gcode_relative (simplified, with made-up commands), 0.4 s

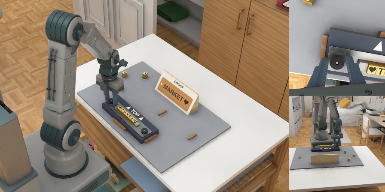R 378 106 53, 1 1 -100, 18 -98 0, 33. Camera -438 -921 1218, 53 54 -66, 71 -70 0

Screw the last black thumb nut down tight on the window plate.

G91 G1 X-0.2 Y-0.7 Z-0.1 A-0.1 B0.0 C10.6 S33.1
